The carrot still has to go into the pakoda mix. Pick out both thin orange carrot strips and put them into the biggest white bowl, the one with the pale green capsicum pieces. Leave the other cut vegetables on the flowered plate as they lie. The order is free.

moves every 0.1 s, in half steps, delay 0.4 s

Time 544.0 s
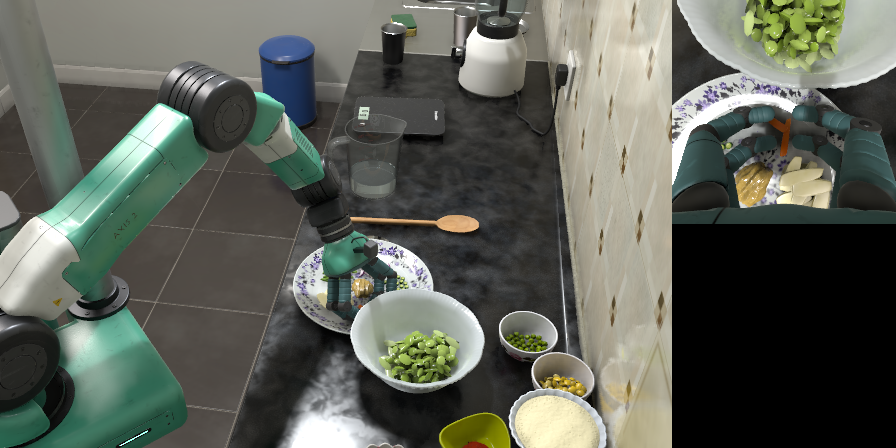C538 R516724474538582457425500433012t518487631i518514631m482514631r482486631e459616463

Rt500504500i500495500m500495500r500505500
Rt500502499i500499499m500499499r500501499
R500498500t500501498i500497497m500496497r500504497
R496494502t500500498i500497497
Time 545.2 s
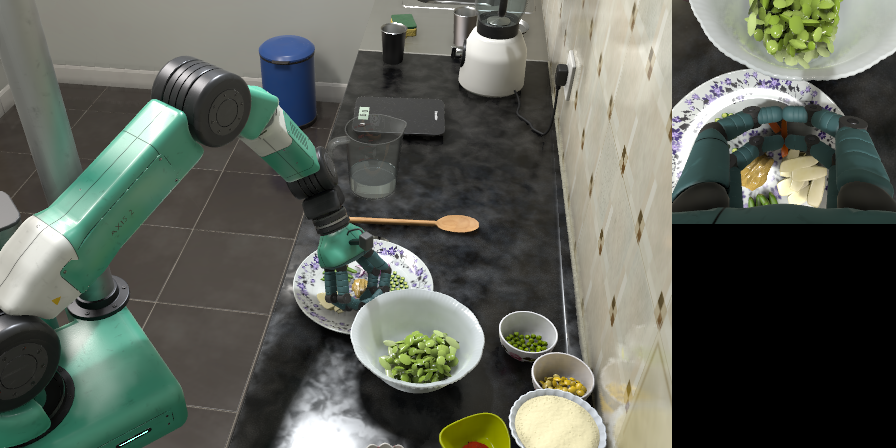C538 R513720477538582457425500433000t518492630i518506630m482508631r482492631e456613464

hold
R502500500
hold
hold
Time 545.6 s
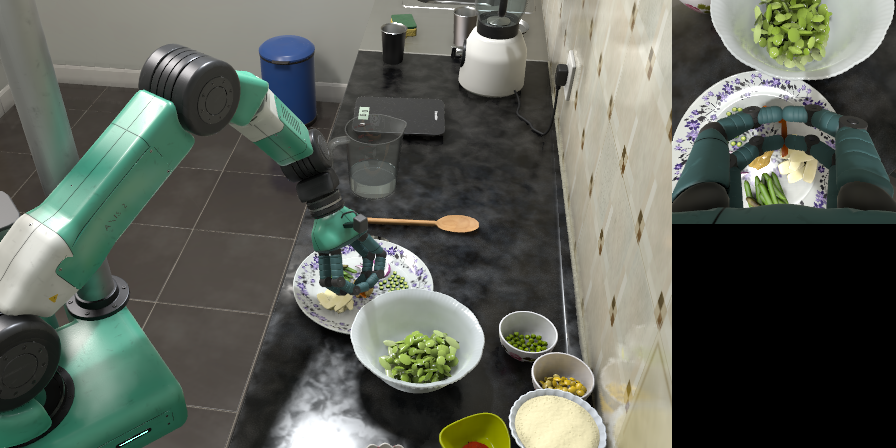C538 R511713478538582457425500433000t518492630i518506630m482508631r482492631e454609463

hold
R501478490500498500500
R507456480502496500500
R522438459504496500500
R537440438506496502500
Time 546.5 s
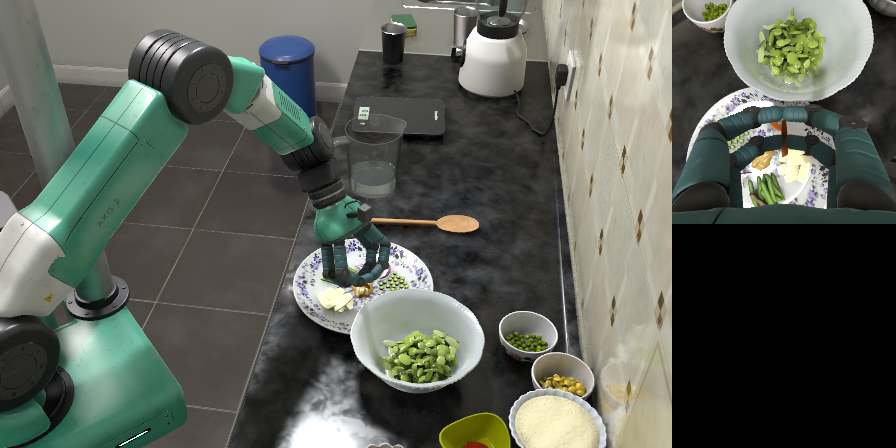C538 R516702470539583461427502431000t518492630i518506630m482508631r482492631e454600455

R545568434502494506500
R534574450502494506500
R522564467
R515548479500498502500
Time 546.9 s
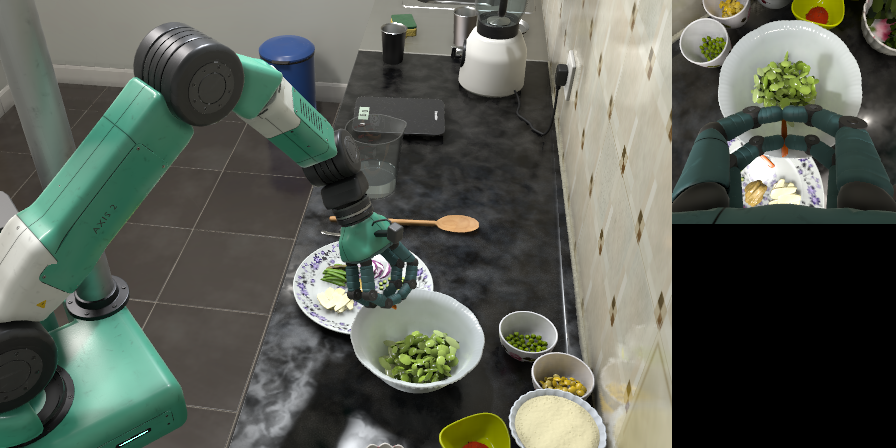C538 R526705455538585463429502429000t518492630i518506630m482508631r482492631e461597445

R507530488500498502500
R504520492r500503498
R502510494t500499500i500501500m500499499r500501499
Rt500495500i500506500m500504499r500496499
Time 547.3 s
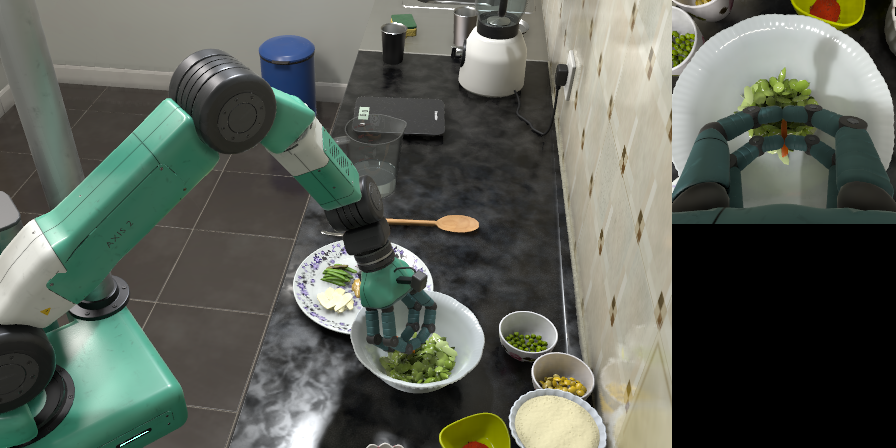C538 R531718447537586465431500428000t518492630i518506630m482508631r482492631e469604442

R500500500t500493501i500509501m500507500r500493500
Rt500494501i500508501m500507500
hold
Rm500502500
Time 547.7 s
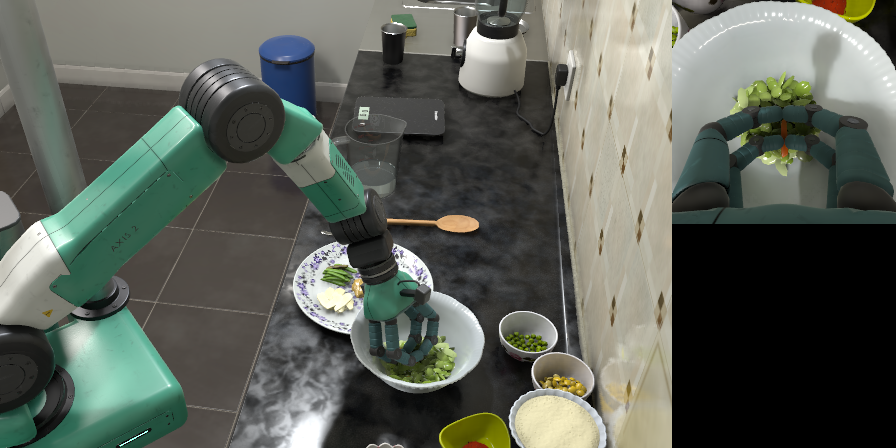C538 R531720446536587465431500427001t518491630i518507630m482509630r482491630e470605442

hold
hold
hold
hold
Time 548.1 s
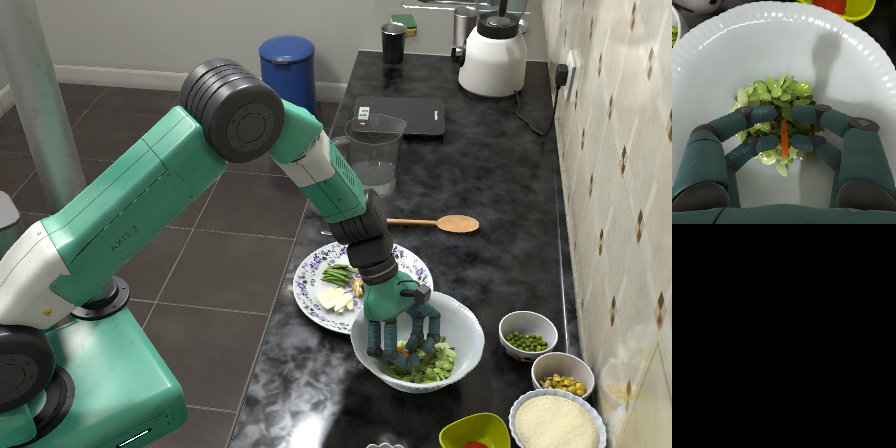C538 R531720446536587466431500427014t518485631i518515631m482515630r482485631e470605442

hold
hold
hold
hold
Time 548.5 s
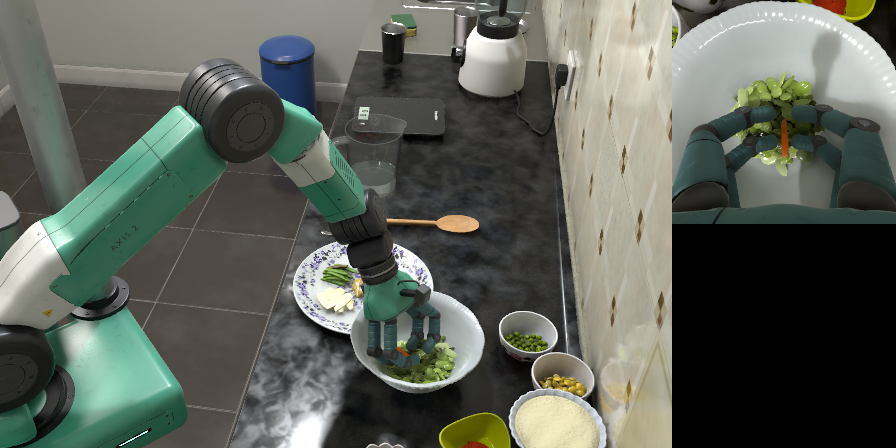C538 R531720446536587466431500427015t518485631i518515631m482515630r482485631e470605442

hold
hold
hold
hold
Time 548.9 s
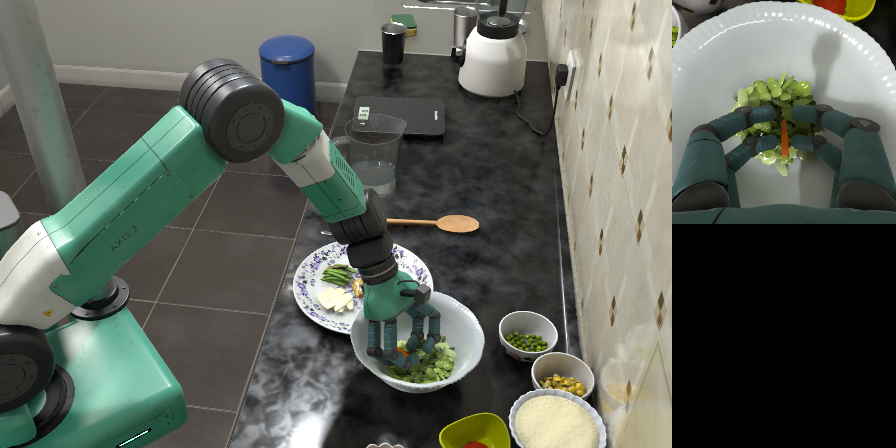C538 R531720446536587466431500427015t518485631i518515631m482515630r482485631e470605442

hold
hold
hold
hold
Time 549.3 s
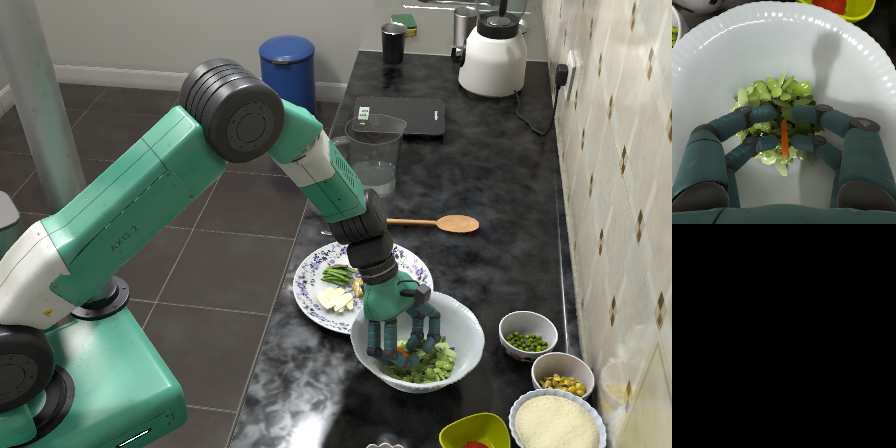C538 R531720446536587466431500427015t518485631i518515631m482515630r482485631e470605442

hold
hold
hold
hold
hold
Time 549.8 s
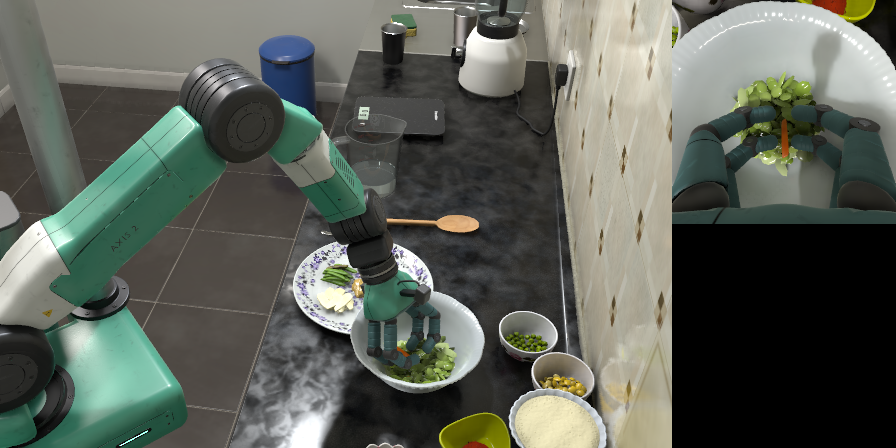C538 R531720446536587466431500427015t518485631i518515631m482515630r482485631e470605442

hold
hold
hold
hold
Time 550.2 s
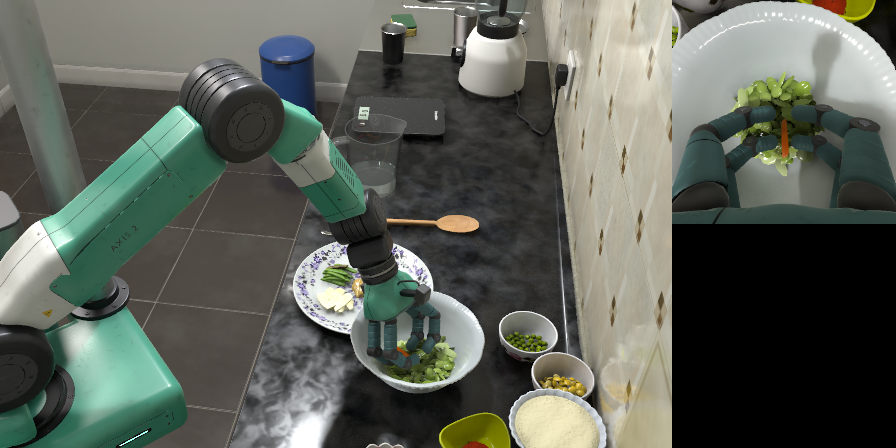C538 R531720446536587466431500427015t518485631i518515631m482515630r482485631e470605442

hold
hold
hold
hold
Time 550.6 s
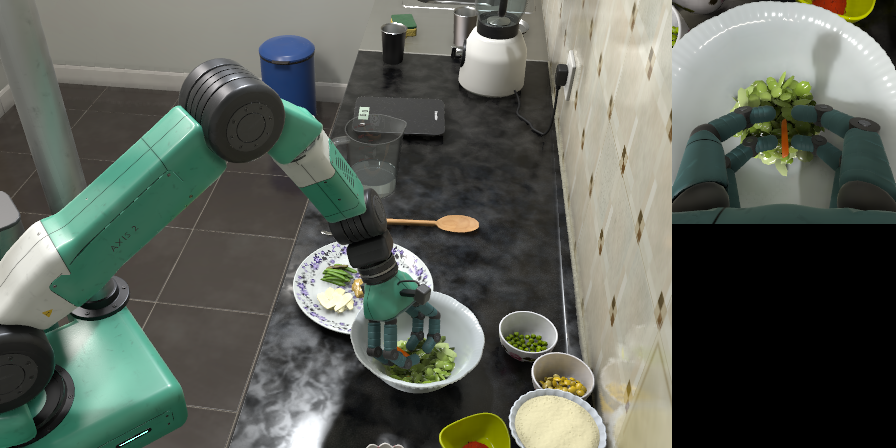C538 R531720446536587466431500427015t518485631i518515631m482515630r482485631e470605442

hold
hold
hold
hold
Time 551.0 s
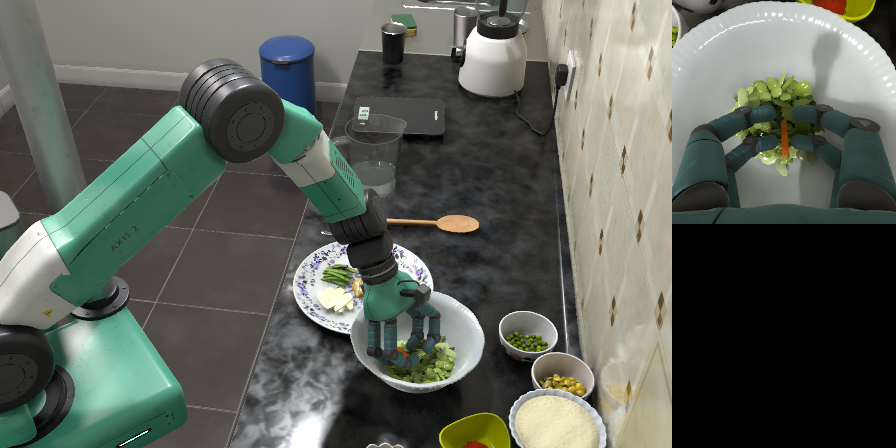C538 R531720446536587466431500427015t518485631i518515631m482515630r482485631e470605442

hold
hold
hold
hold
hold
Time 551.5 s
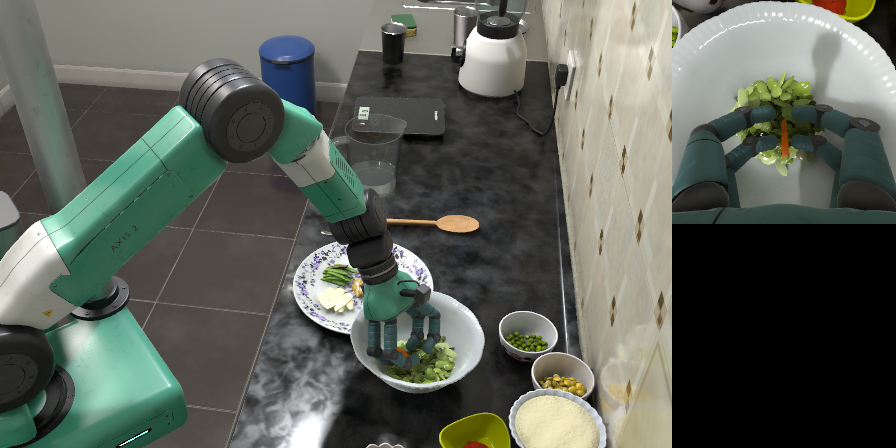C538 R531720446536587466431500427015t518485631i518515631m482515630r482485631e470605442

hold
hold
hold
hold
hold
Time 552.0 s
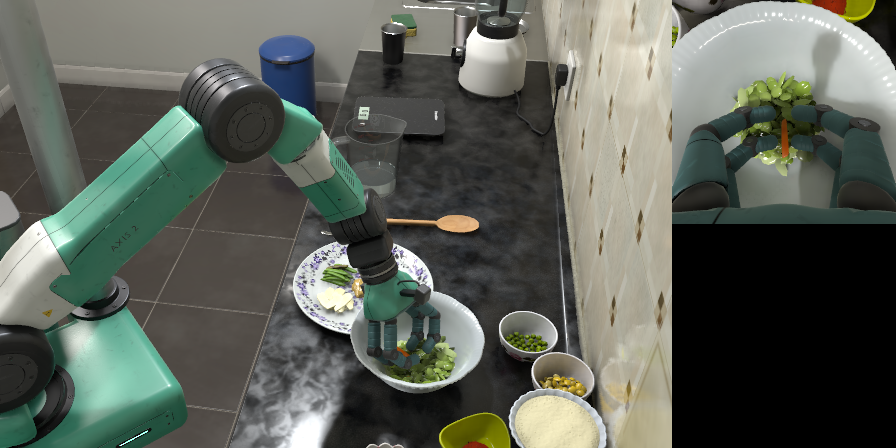C538 R531720446536587466431500427015t518485631i518515631m482515630r482485631e470605442

hold
hold
R494476508500502498500
R487450519500502494500
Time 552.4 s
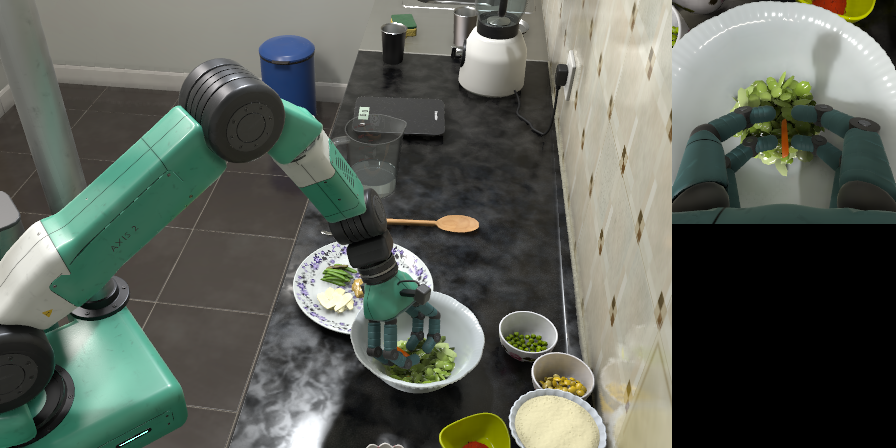C538 R531720446536587466431500427015t518485631i518515631m482515630r482485631e470605442

R478422537501504490500
R469414552501506490500t500495500i500505500m500505500r500494500
R462422574498508490500t500493500i500507500m500507500r500492500
R456442590494508490500
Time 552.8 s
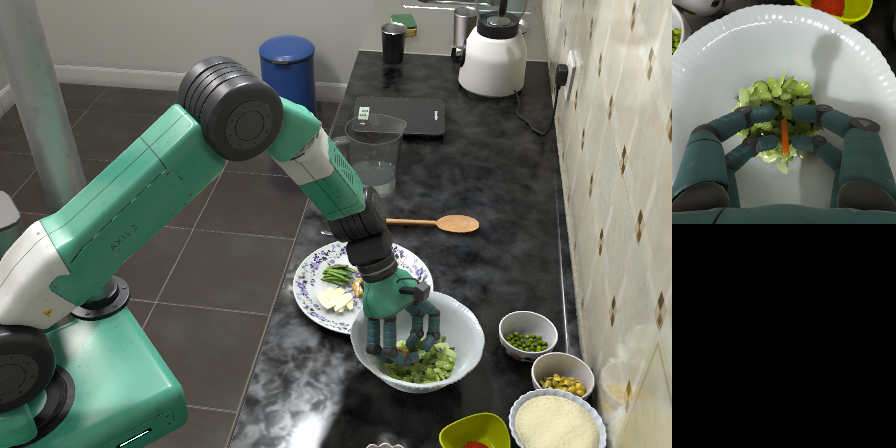C538 R530714448538586465431501428015t518485631i518515631m482515630r482485631e468602442

R451476603492510490500r500497500
R449506603490510493500
R456544590488512495500
R469572570488510499500
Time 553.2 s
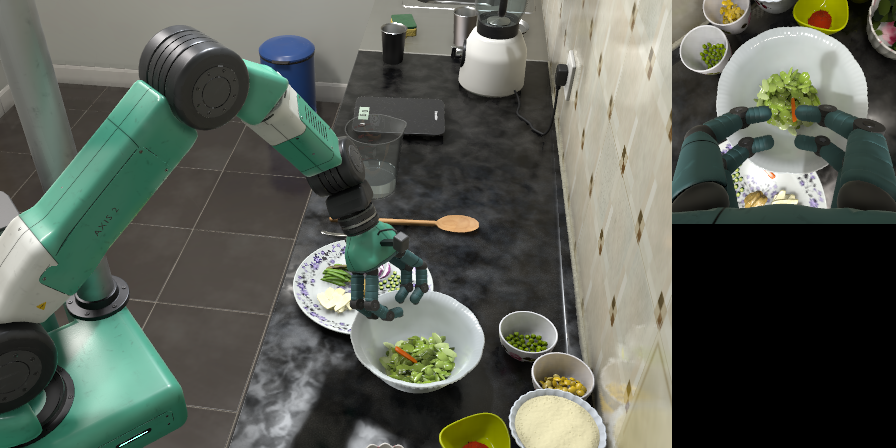C538 R524701460542583463428505431026t518479631i518521631m482521630r482478631e458596448

R496588530
R516582495498502504500
R523562477500500504500
R519538481502498504500
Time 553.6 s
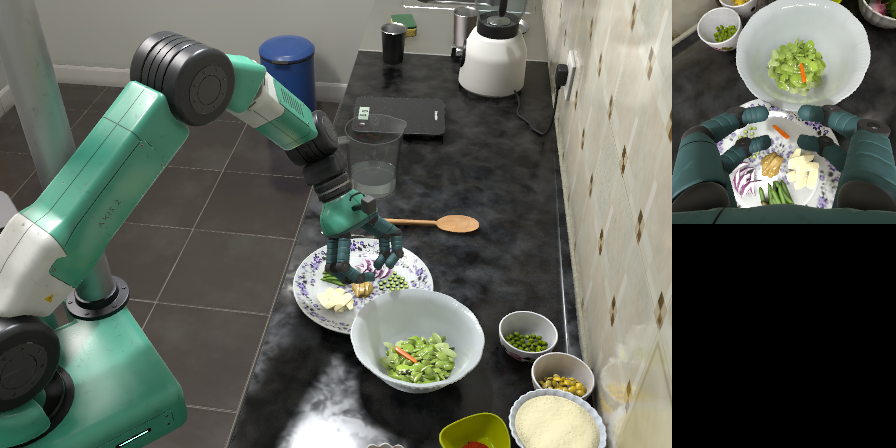C538 R515709479541578452423502436029t518478631i518522631m482522630r482478631e454608462

R509516490
hold
hold
R500500502
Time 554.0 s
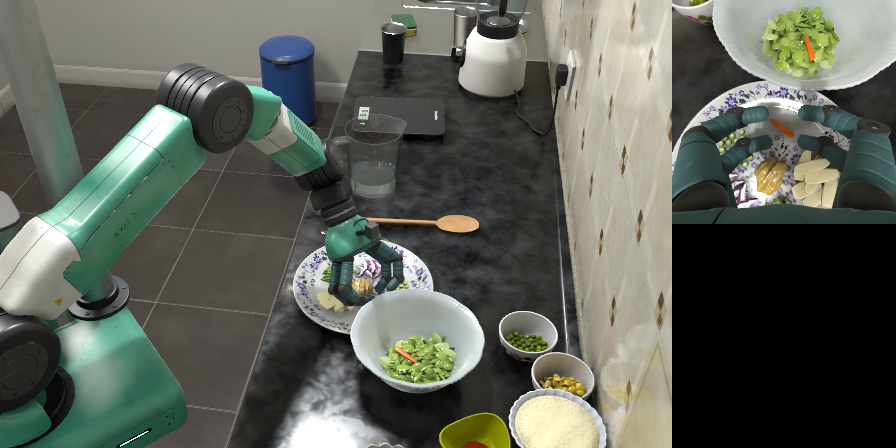C538 R518720476540578452423500436029t518478631i518522631m482522630r482478631e459618465

hold
hold
hold
hold
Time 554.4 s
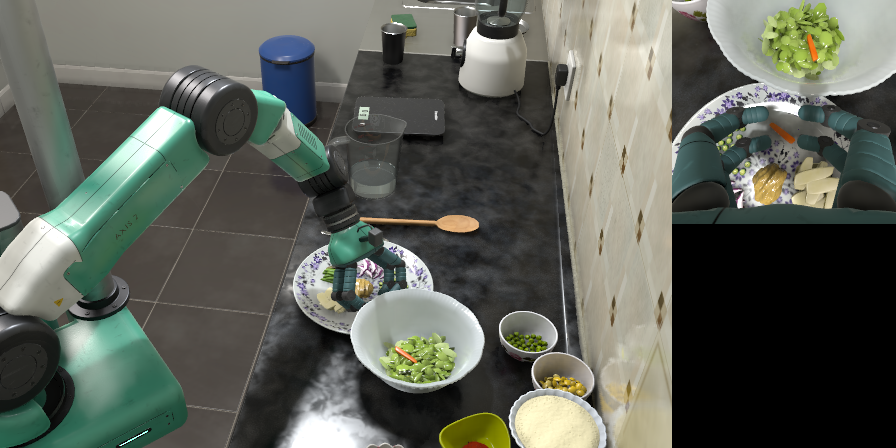C538 R519720476540579453423500436029t518478631i518522631m482522630r482478631e459618464

hold
hold
hold
hold
hold
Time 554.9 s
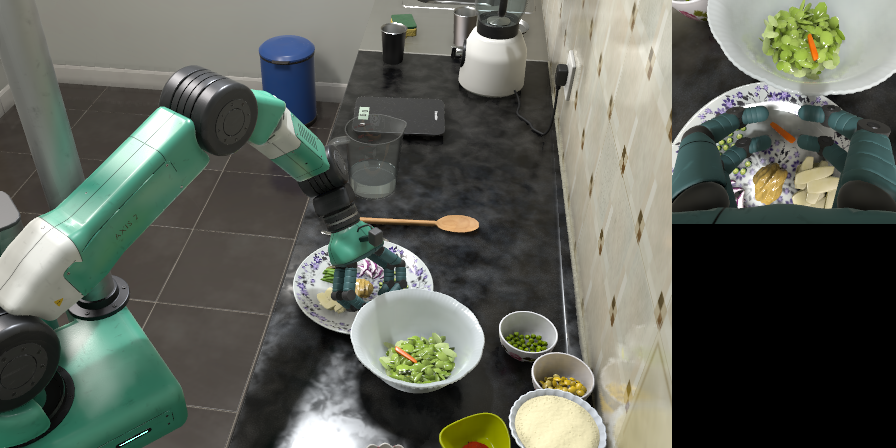C538 R519720476540579453423500436029t518478631i518522631m482522630r482478631e459618464

hold
hold
hold
hold
hold
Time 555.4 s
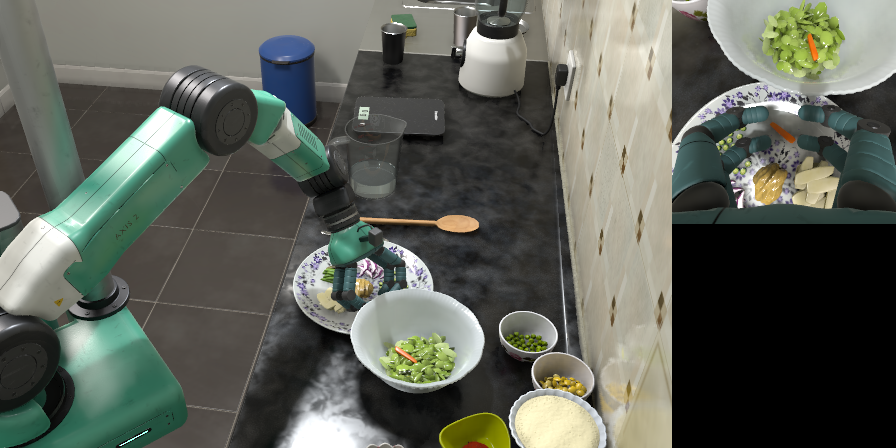C538 R519720476540579453423500436029t518478631i518522631m482522630r482478631e459618464

hold
hold
hold
hold
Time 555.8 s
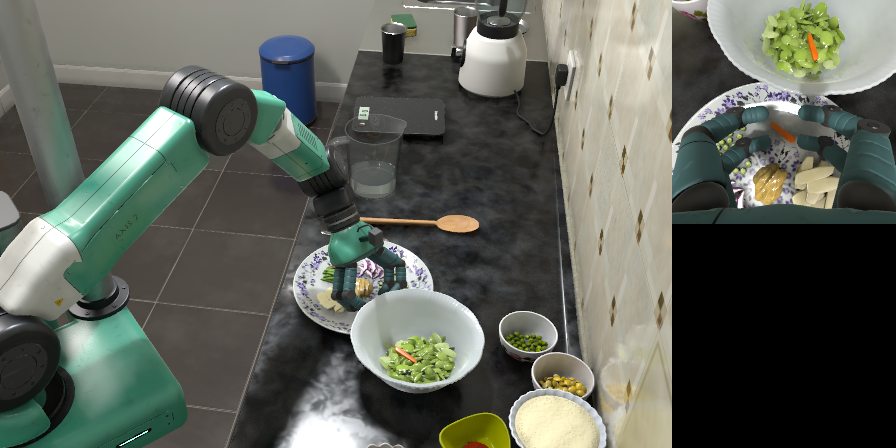C538 R519720476540579453423500436029t518478631i518522631m482522630r482478631e459618464

hold
hold
hold
hold
hold
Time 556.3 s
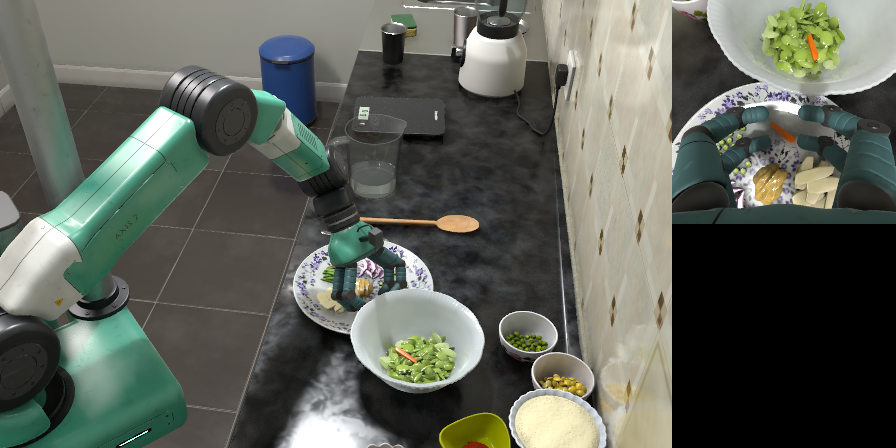C538 R519720476540579453423500436029t518478631i518522631m482522630r482478631e459618464

R504508494
R509516490
R507518490
R504514496
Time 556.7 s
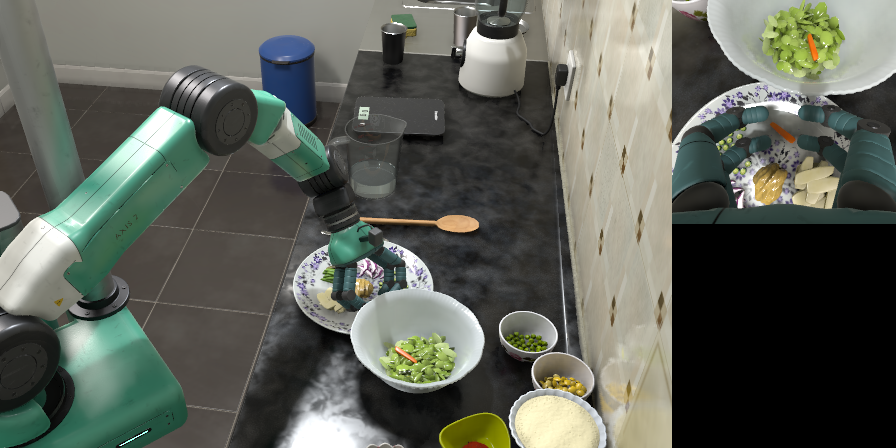C538 R519720476540579453423500436029t518478631i518522631m482522630r482478631e459618464

R500508498
R500506500
R502504500
hold
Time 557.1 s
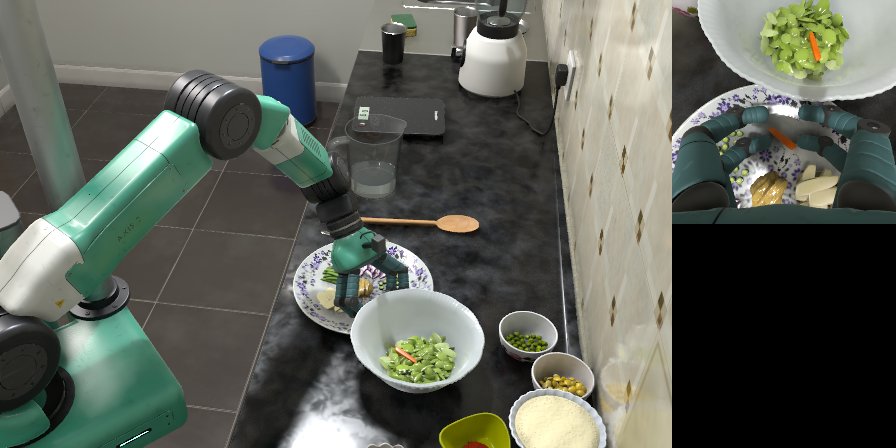C538 R520723474540579453423500436029t518478631i518522631m482522630r482478631e460619464

hold
Rt500507500i500495500m500495500r500505500
hold
Ri500495500
Rt500503500i500495500m500496501r500505501
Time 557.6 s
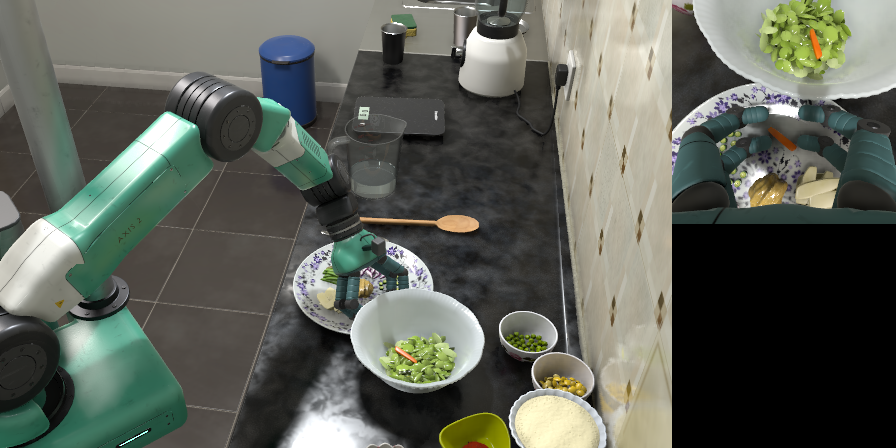C538 R520724474540579453423501436029t518478631i518522631m482522630r482478630e461620464

Ri500495500m500496501
Rt500497500i500495500m500496501r500505501
Ri500495500m500495500r500505500
Ri500495500m500495500r500505500
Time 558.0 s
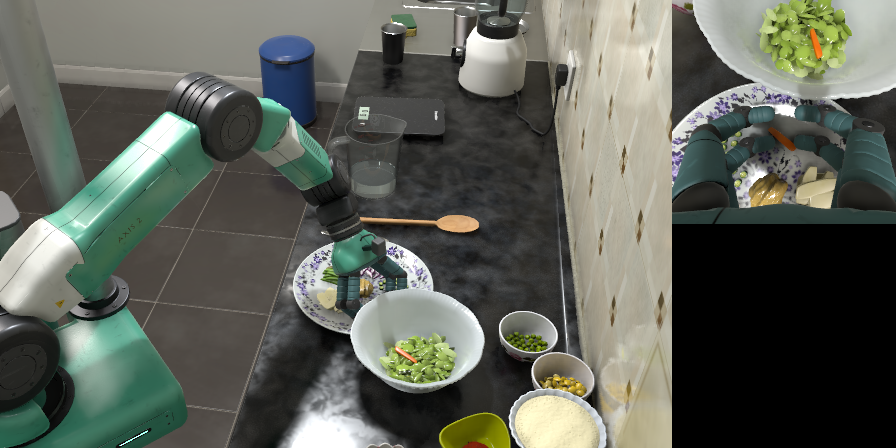C538 R520724474540579453423501436017t518484631i518517631m482518630r482483630e461620464

Ri500495500m500495500r500505500
Ri500495500m500495500r500505500
Ri500495500m500495500r500505500
Rt500504498i500498498m500498498r500502498
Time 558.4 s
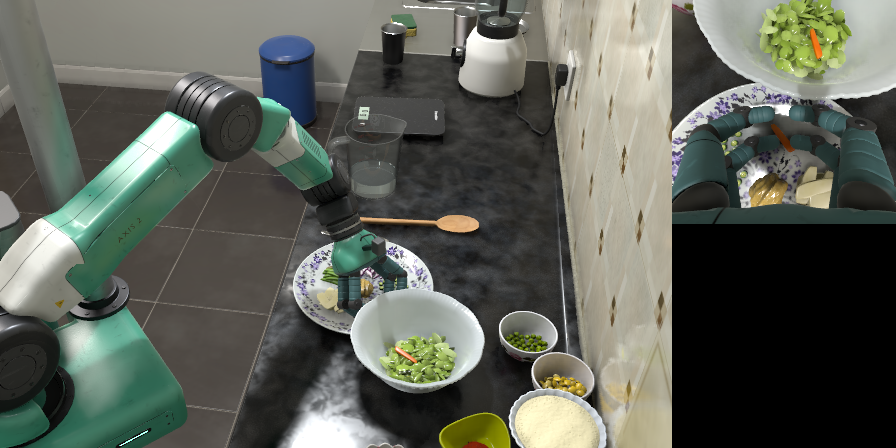C538 R520724474540579453423501436013t518482631i518511631m482513631r482488631e461620464

Rt500506498i500497497m500495497r500505497
Rr500505496
Rr500505497
hold
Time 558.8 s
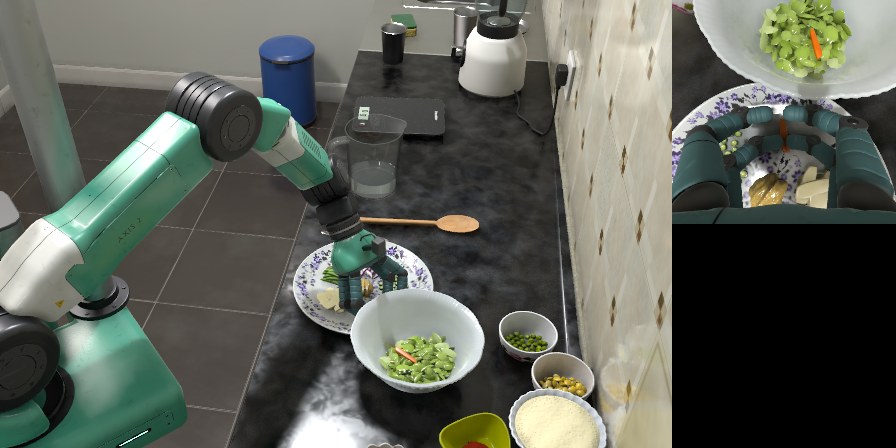C538 R520724474540579453423501436008t518482631i518506631m482509631r482491631e461620464

hold
hold
hold
hold
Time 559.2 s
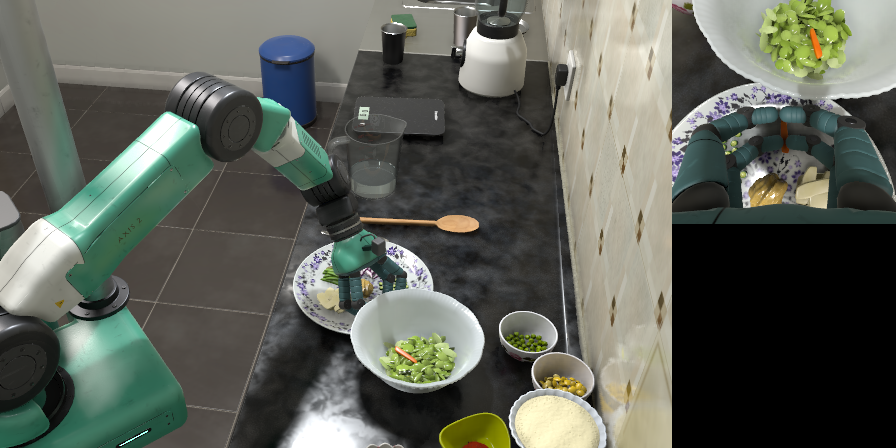C538 R520724474540579453423500436000t518488629i518504628m482509630r482491630e461620464

hold
hold
hold
hold
hold
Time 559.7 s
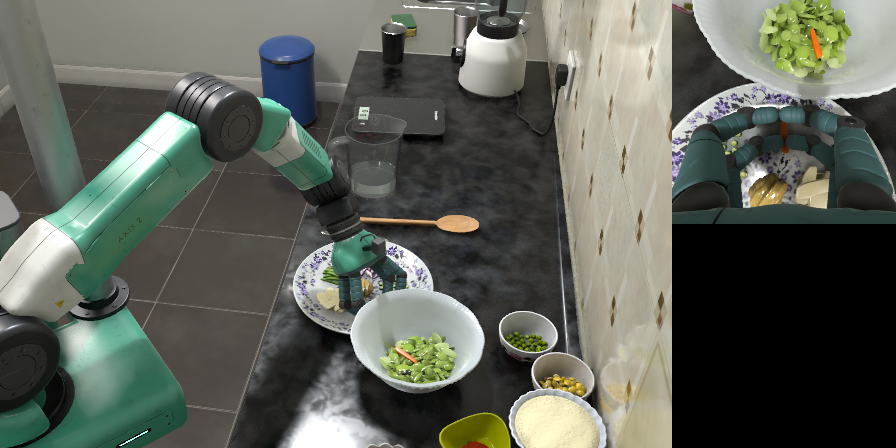C538 R520724474540579453423500436000t518488629i518504628m482509630r482491630e461620464

hold
hold
hold
hold
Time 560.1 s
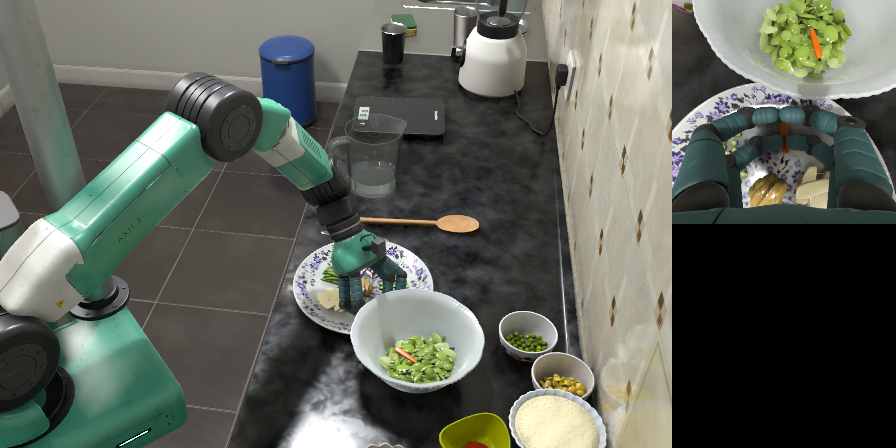C538 R520724474540579453423500436000t518488629i518504628m482509630r482491630e461620464

hold
hold
hold
hold
hold
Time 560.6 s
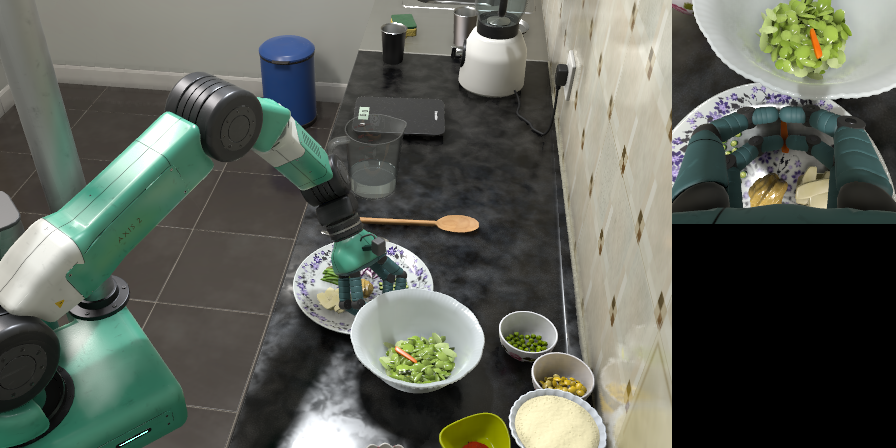C538 R520724474540579453423500436000t518488629i518504628m482509630r482491630e461620464

hold
hold
hold
hold
hold
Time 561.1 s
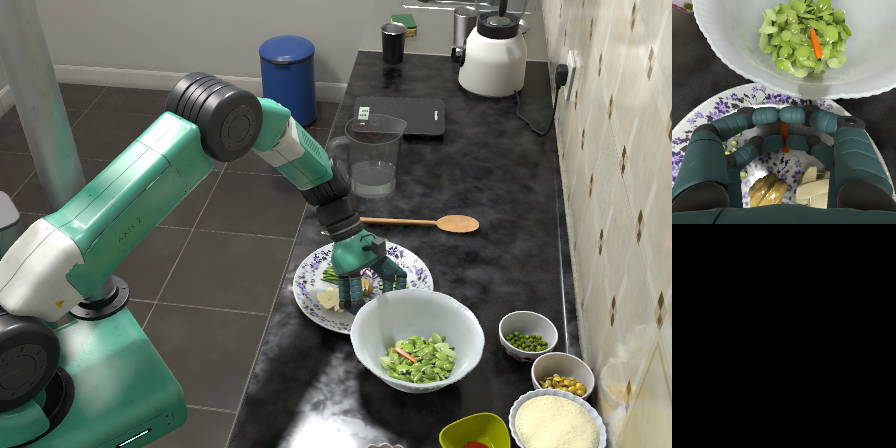C538 R520724474540579453423500436000t518488629i518504628m482509630r482491630e461620464

hold
hold
hold
hold
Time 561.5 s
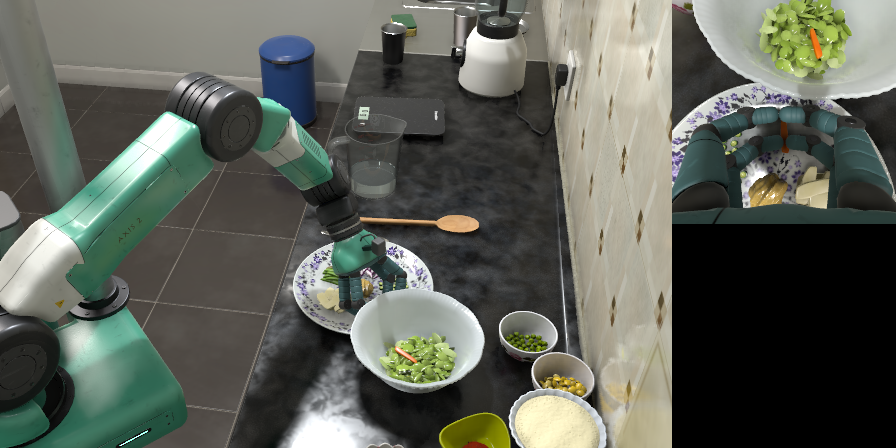C538 R520724474540579453423500436000t518488629i518504628m482509630r482491630e461620464

hold
hold
hold
hold
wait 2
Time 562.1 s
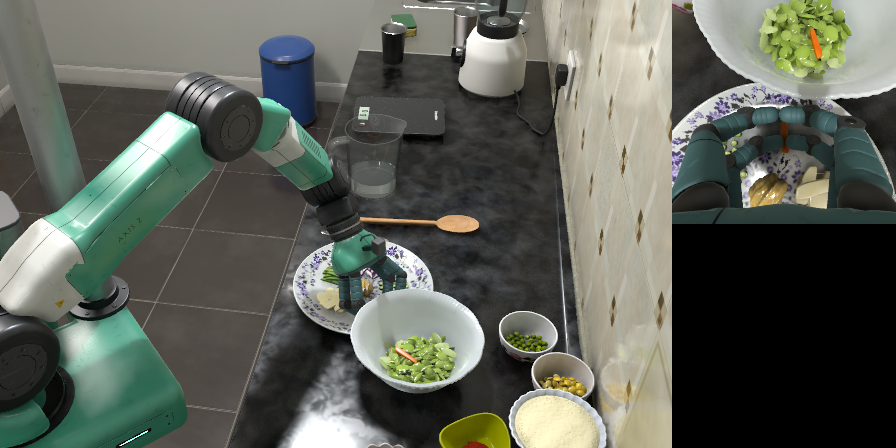C538 R520724474540579453423500436000t518488629i518504628m482509630r482491630e461620464

hold
R498496500
R496490504
R493480510
R485470519
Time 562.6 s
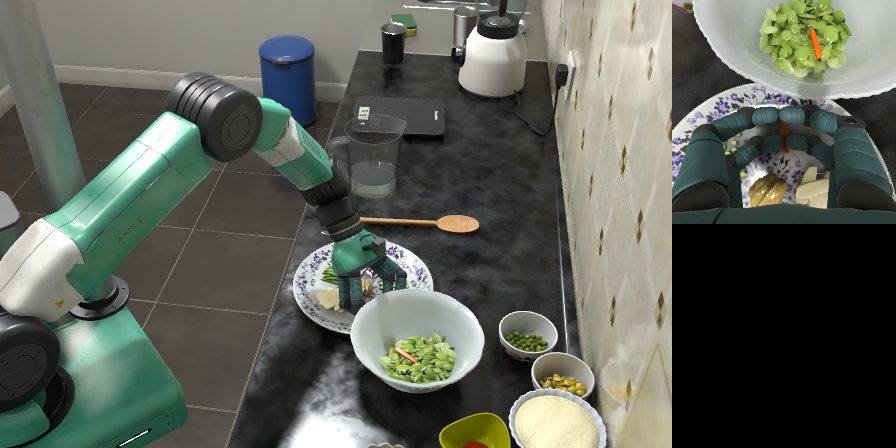C538 R520724474540579453423500436000t518488629i518504628m482509630r482491630e461620464

R477462525
R474460531
R477462527
R483474521
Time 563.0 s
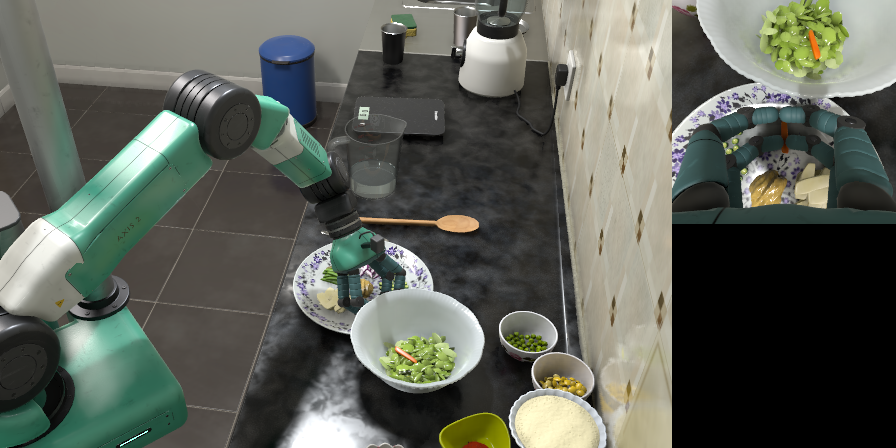C538 R519720476540579453423501436000t518488629i518504628m482509631r482491630e459618464

R489486511
R496494506
hold
hold
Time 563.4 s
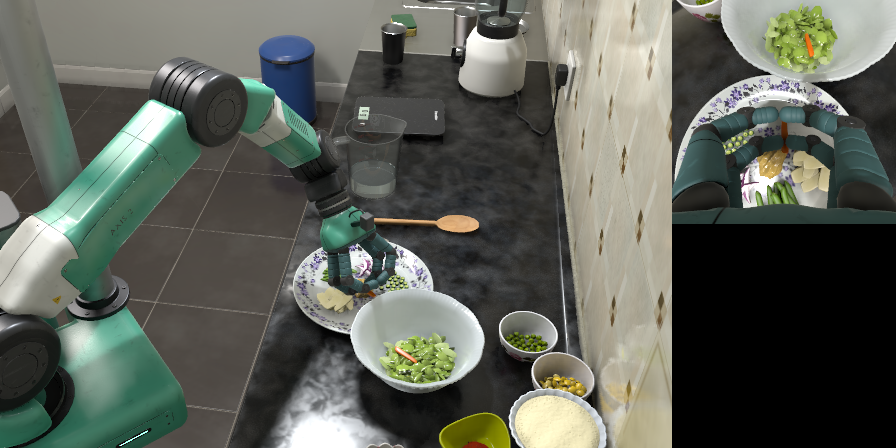C538 R514714481540579453423501436000t518488629i518504628m482509631r482491630e455614466

hold
hold
hold
hold
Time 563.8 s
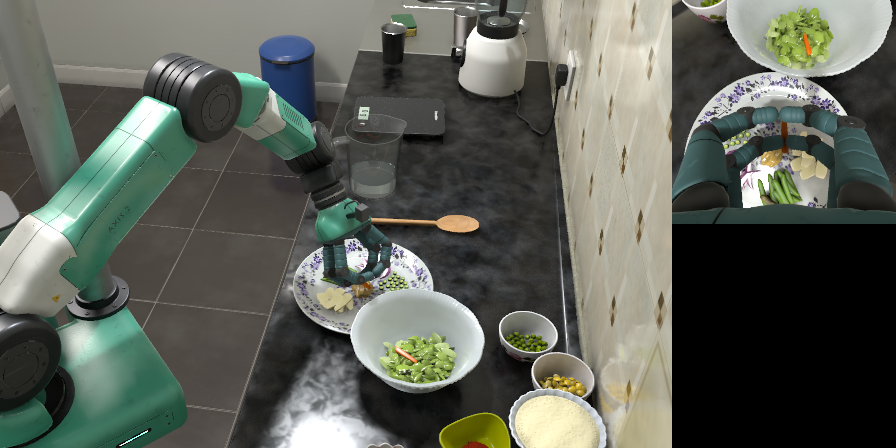C538 R514713482540579453423500436000t518488629i518504628m482509631r482491630e454614466

hold
hold
hold
hold
hold
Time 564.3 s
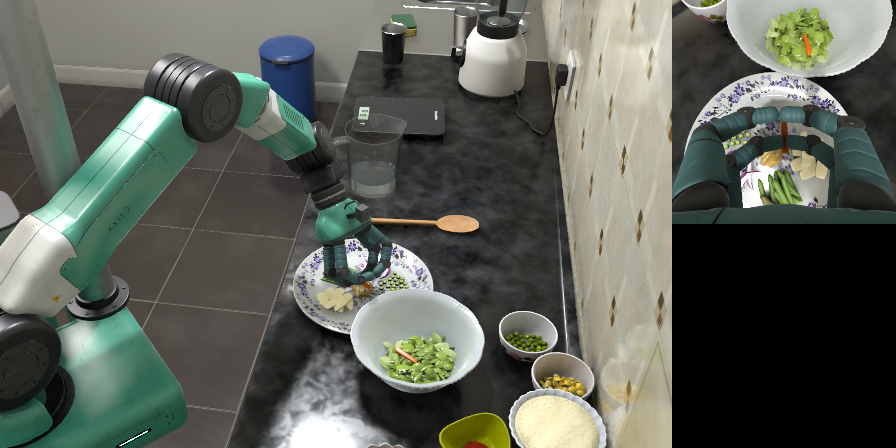C538 R514713482540579453423500436000t518488629i518504628m482509631r482491630e454614466

hold
hold
hold
hold
hold
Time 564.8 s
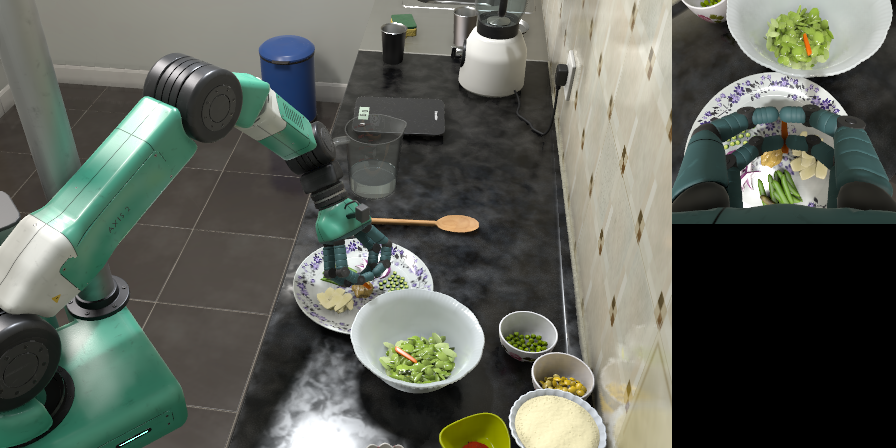C538 R514713482540579453423500436000t518488629i518504628m482509631r482491630e454614466

hold
hold
hold
hold
hold
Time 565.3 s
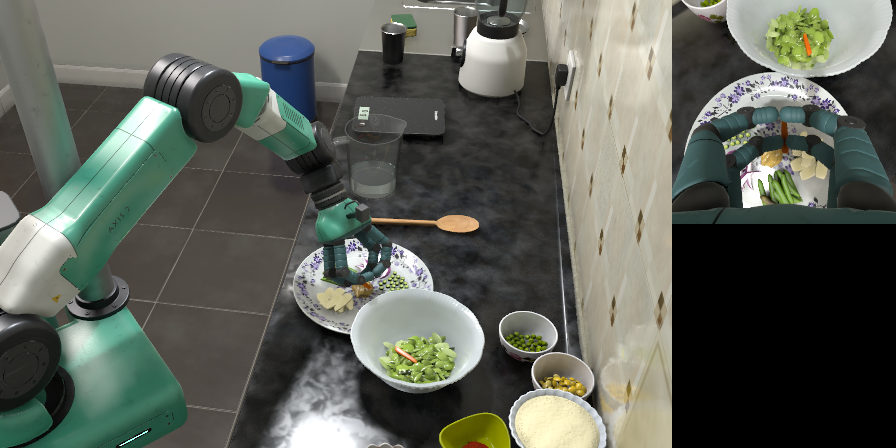C538 R514713482540579453423500436000t518488629i518504628m482509631r482491630e454614466

hold
hold
hold
hold
hold
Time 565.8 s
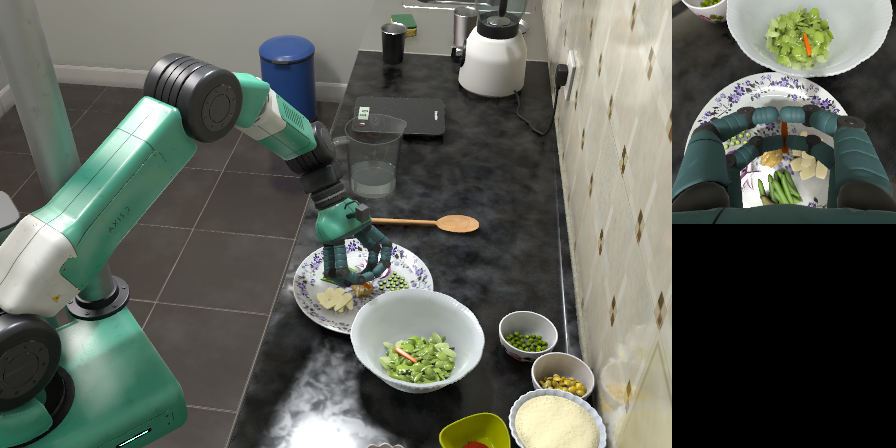C538 R514713482540579453423500436000t518488629i518504628m482509631r482491630e454614466

hold
hold
hold
hold
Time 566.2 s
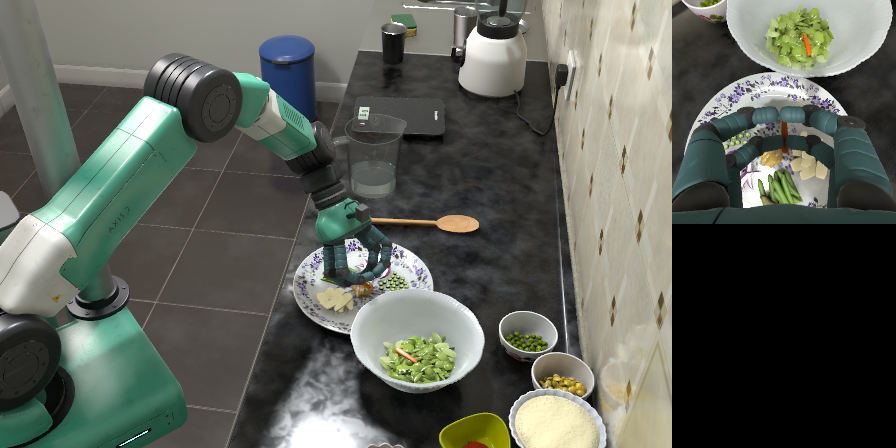C538 R514713482540579453423500436000t518488629i518504628m482509631r482491630e454614466

hold
hold
hold
hold
hold
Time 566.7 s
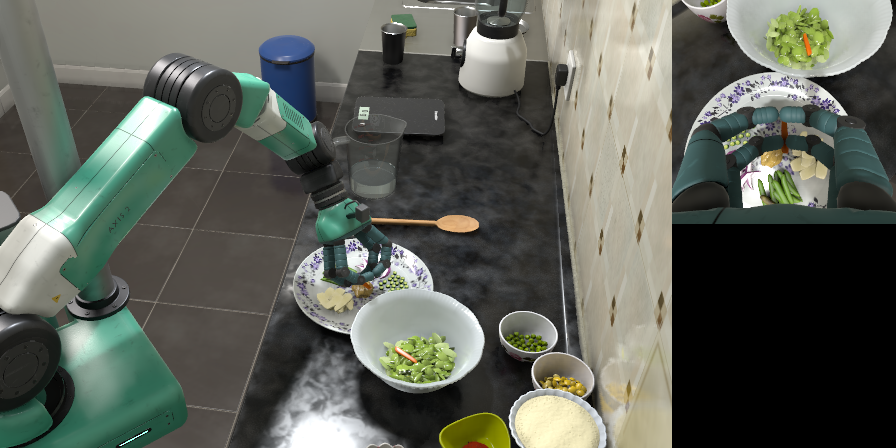C538 R514713482540579453423500436000t518488629i518504628m482509631r482491630e454614466

hold
hold
hold
hold
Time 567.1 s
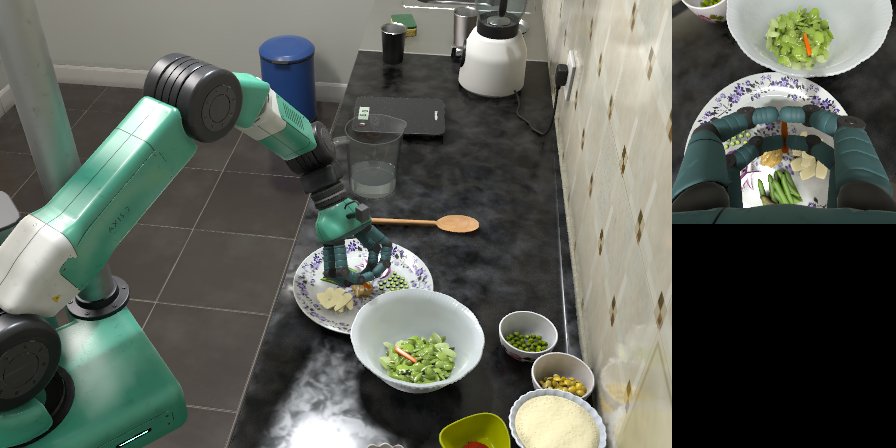C538 R514713482540579453423500436000t518488629i518504628m482509631r482491630e454614466

hold
hold
hold
hold
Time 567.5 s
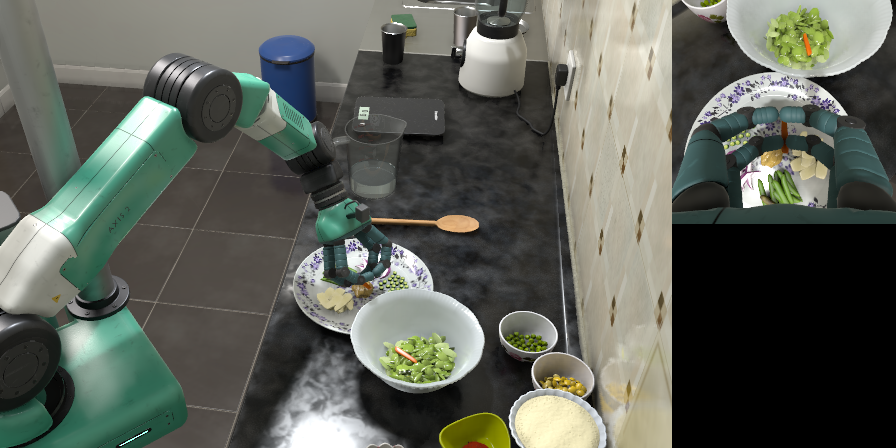C538 R514713482540579453423500436000t518488629i518504628m482509631r482491630e454614466

R500496498
R503482488500498500500
R511464473
R522448455502496498500
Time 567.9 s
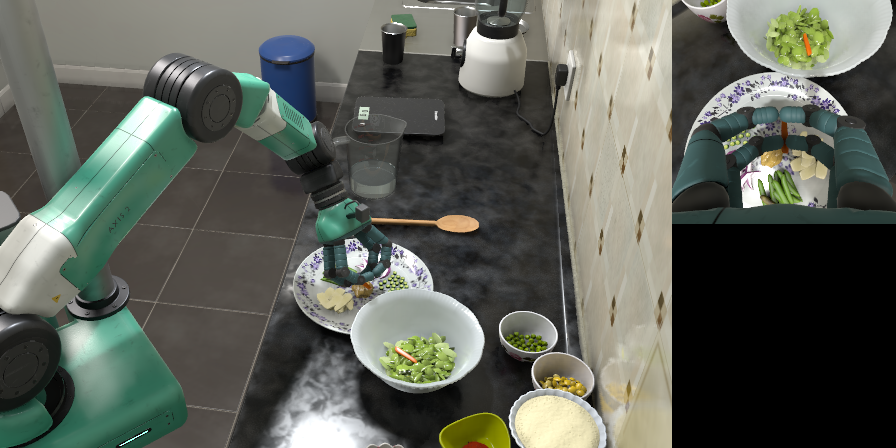C538 R514713482540579453423500436000t518488629i518504628m482509631r482491630e454614466

R531440440
R540448426502496498500
R548466418
R552498413502496500500
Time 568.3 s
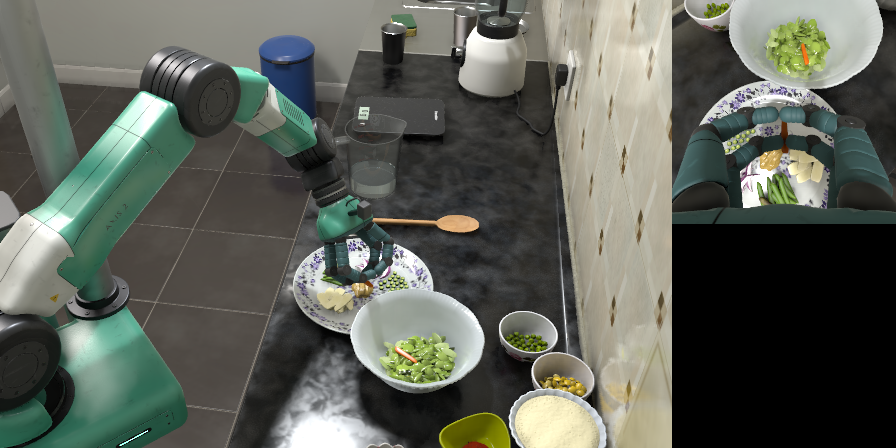C538 R516705476541579454424502435000t518488629i518504628m482509631r482491630e454608462

R552526415502496502500
R552548419502494504500
R550558427
R547560440500496502500
